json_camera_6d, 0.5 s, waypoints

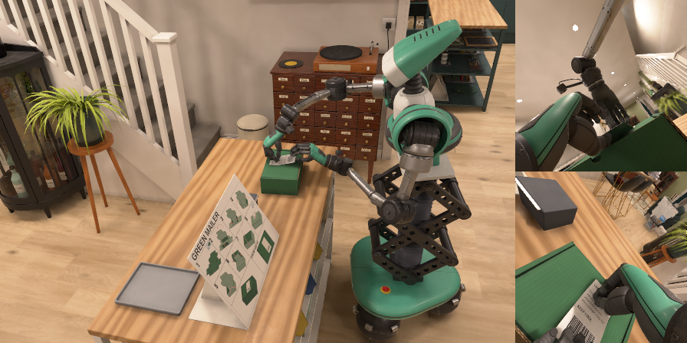R 80 -54 1883, 23 81 54, -97 24 6, 0, tips 12 41 125, 21 47 124, 4 50 124, -13 51 122, -28 53 109. L 161 -72 1863, -91 21 35, 36 81 46, 27, tips 16 -24 124, 21 -67 126, 4 -66 125, -12 -67 121, -27 -68 110. Base. Camera 1884, -6 -83 -55
{"right": {"position": [0.080, -0.054, 1.883], "rotation": [0.077, 0.535, -0.841, -0.969, 0.239, 0.063], "gripper": 0.000, "thumb": [0.012, 0.041, 0.125], "index": [0.021, 0.047, 0.124], "middle": [0.004, 0.050, 0.124], "ring": [-0.013, 0.051, 0.122], "little": [-0.028, 0.053, 0.109]}, "left": {"position": [0.161, -0.072, 1.863], "rotation": [0.183, -0.544, 0.819, 0.362, 0.812, 0.458], "gripper": 0.027, "thumb": [0.016, -0.024, 0.124], "index": [0.021, -0.067, 0.126], "middle": [0.004, -0.066, 0.125], "ring": [-0.012, -0.067, 0.121], "little": [-0.027, -0.068, 0.110]}, "base": [0.000, 0.000, 0.000]}

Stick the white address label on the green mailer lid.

{"right": {"position": [0.082, -0.049, 1.888], "rotation": [0.077, 0.539, -0.839, -0.967, 0.244, 0.068], "gripper": 0.000, "thumb": [0.016, 0.050, 0.121], "index": [0.021, 0.046, 0.124], "middle": [0.004, 0.052, 0.125], "ring": [-0.013, 0.052, 0.122], "little": [-0.028, 0.054, 0.109]}, "left": {"position": [0.173, -0.071, 1.861], "rotation": [0.186, -0.543, 0.819, 0.365, 0.812, 0.455], "gripper": 0.027, "thumb": [0.014, -0.025, 0.124], "index": [0.021, -0.067, 0.126], "middle": [0.004, -0.066, 0.125], "ring": [-0.012, -0.067, 0.121], "little": [-0.027, -0.068, 0.110]}, "base": [0.000, 0.000, 0.000]}
